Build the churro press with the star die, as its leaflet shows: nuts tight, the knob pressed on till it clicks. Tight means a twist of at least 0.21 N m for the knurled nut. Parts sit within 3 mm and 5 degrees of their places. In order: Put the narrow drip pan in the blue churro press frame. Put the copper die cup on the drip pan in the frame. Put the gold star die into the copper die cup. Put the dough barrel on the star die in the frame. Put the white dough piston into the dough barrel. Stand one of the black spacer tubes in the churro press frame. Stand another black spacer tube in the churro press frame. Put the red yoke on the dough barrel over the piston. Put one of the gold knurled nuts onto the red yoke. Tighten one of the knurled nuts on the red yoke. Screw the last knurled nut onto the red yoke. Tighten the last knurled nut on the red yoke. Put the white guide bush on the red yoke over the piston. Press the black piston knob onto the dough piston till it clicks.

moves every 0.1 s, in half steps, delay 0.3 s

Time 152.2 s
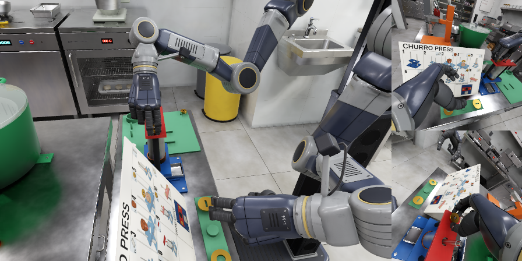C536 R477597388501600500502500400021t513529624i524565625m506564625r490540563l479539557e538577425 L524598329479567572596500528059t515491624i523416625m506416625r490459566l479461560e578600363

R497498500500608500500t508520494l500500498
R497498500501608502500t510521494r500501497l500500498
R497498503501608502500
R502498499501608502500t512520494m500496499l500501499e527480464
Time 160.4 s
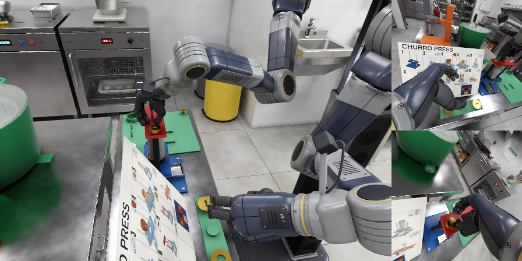C536 R475597391499600500412499547019t503538618i524573625m506573625r490540564l479539559e563579413 L524597329480567571596500528059t515491624i523416625m506416625r490459566l479461560e578599363

R501502502500394500500t497516501
R501500504500394500500t494519501
R503500503500394500500t496512500e451490508
R504500499499392498500t496506500
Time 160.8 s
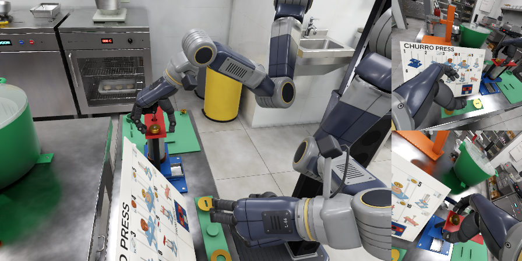C536 R476598387500600500404500471054t522504624i524573625m506573625r490540566l479539560e562587422 L524598328479567572596500528059t515491624i523416625m506416625r490459566l479461560e578600363

R506500498499392498500
R503498500500394500500
R503498503499394498500
R504498505499398498500e419446504
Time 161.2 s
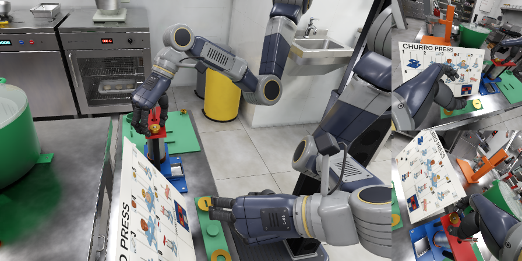C536 R476598388500600500453500412038t516520624i524573625m506573625r490540566l479539560e549583424 L524598329479567572596500528059t515491624i523416625m506416625r490459566l479461560e578600363

R504498505499418498500
R503498503499444498500
R503498503500472500500
hold
